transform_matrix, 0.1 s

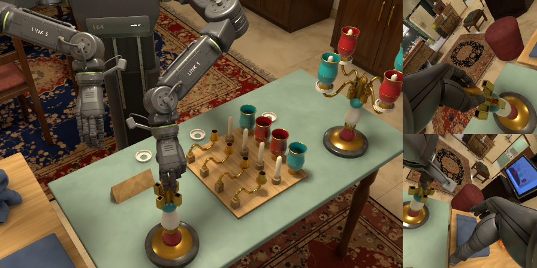R 575 -26 368, 0 0 -100, 100 0 0, 81, tips 13 -10 103, 18 89 104, 3 90 105, -11 90 102, -24 88 86. L 670 128 272, 0 0 -100, -99 -16 0, 19, tips 24 -25 104, 20 -58 105, 3 -54 105, -8 -35 48, -18 -35 43. Base. Camera 1412 151 1090, -74 6 -67, 9 100 -1
right matrix: 0.000 1.000 -0.002 0.575 1.000 0.000 -0.002 -0.026 -0.002 -0.002 -1.000 0.368; gripper: 0.081; thumb: 0.013 -0.010 0.103; index: 0.018 0.089 0.104; middle: 0.003 0.090 0.105; ring: -0.011 0.090 0.102; little: -0.024 0.088 0.086
left matrix: 0.163 -0.987 0.004 0.670 -0.987 -0.163 0.001 0.128 -0.001 -0.004 -1.000 0.272; gripper: 0.019; thumb: 0.024 -0.025 0.104; index: 0.020 -0.058 0.105; middle: 0.003 -0.054 0.105; ring: -0.008 -0.035 0.048; little: -0.018 -0.035 0.043
base: 0.000 0.000 0.000

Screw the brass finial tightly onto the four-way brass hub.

right matrix: 0.000 1.000 -0.003 0.575 1.000 0.000 -0.002 -0.026 -0.002 -0.003 -1.000 0.368
left matrix: -0.065 -0.998 0.002 0.672 -0.998 0.065 0.000 0.129 0.000 -0.002 -1.000 0.273; gripper: 0.004; thumb: 0.021 -0.058 0.087; index: 0.018 -0.044 0.100; middle: 0.004 -0.038 0.097
